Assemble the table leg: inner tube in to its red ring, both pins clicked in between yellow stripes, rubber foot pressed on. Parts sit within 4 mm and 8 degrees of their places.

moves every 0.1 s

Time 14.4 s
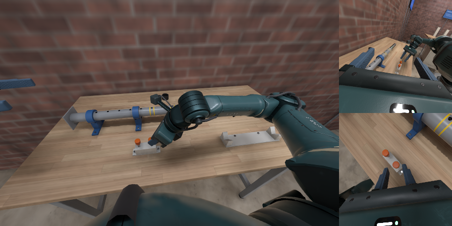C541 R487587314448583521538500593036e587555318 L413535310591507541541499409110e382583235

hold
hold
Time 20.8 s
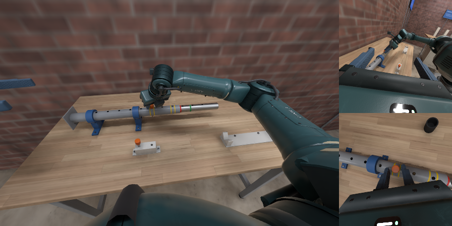C541 R480581357471583547584499554031e570549325 L413535310591507541541499409110e382583235

R506482479500498500500
R503488465500494500500
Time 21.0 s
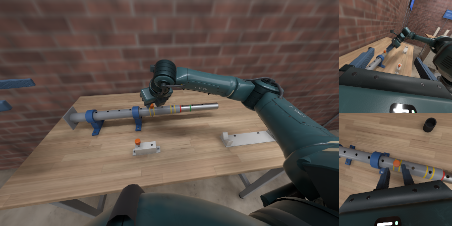C541 R481577352469583547583499556031e572547325 L413535310591507541541499409110e382583235

R498496455500491500503
R495503451501489500500e503500500
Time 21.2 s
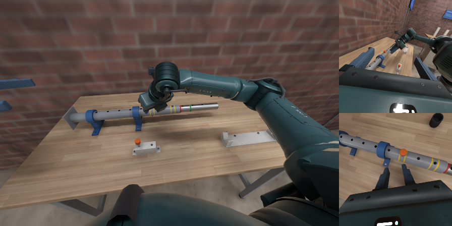C541 R481577341466583545578499562034e573547325 L413535310591507541541499409110e382582235

R493508448500488500500e499502501
R493509448500488500500e494504501
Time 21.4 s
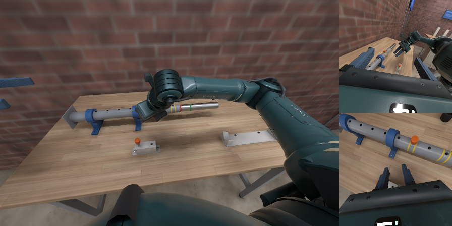C541 R479578330462582542572499569034e573547325 L413534310591507541541499409110e382582236

R493509449500488500500
R492511451500489500500
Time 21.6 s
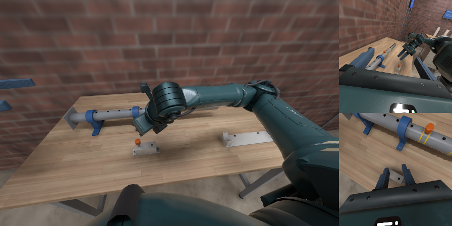C541 R477581319458582539566498575034e570549325 L413535310591507541541499409110e382583236

R491514463499491500500
R490516483
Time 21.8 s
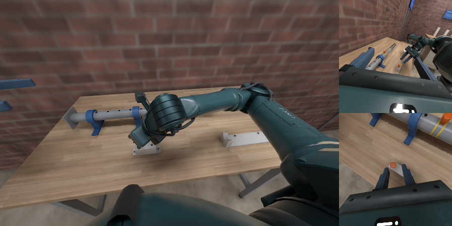C541 R475584312456582536561499579034e567551325 L413535310591507541541499409110e382583235

R492515496500498500500
R495509501500499500500
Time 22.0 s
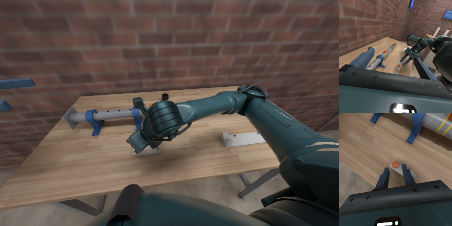C541 R474587312455582536561498579034e565553325 L413535310591507541541499409110e382583235

R498503501
hold
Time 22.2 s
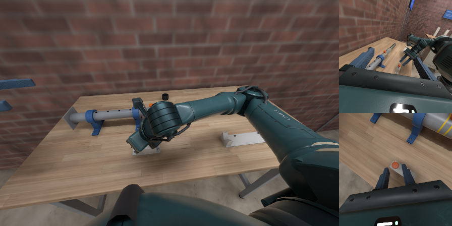C541 R474587312455582536561499579034e565553325 L413535310591507541541499409110e382583235

hold
hold
R497505503
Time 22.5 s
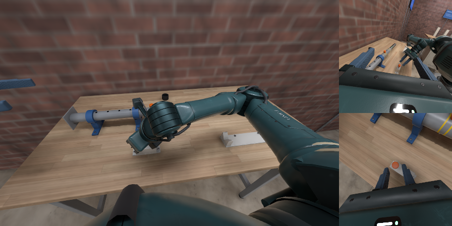C541 R474587312455582535561499579034e565554325 L413535310591507541541499409110e382583235

R493511505500500500497
R492513506
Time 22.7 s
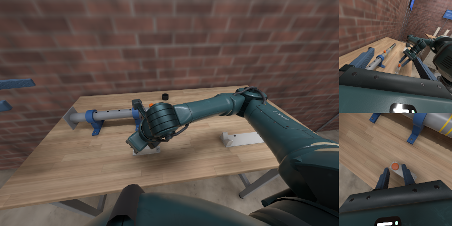C541 R472590313455582535561499580031e565555325 L413535310591507541541499409110e382583235

R493511505
R496506503
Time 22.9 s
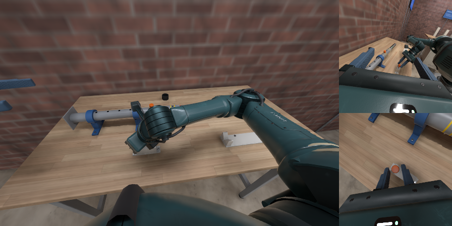C541 R471592314455582535561499580031e564556325 L413535310591507541541499409110e382583235

R499502501
hold
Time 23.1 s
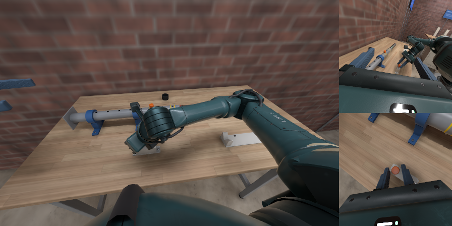C541 R470593314455582535561499580031e564557325 L413535310591507541541499409110e382583235

R500500500500500501469
hold
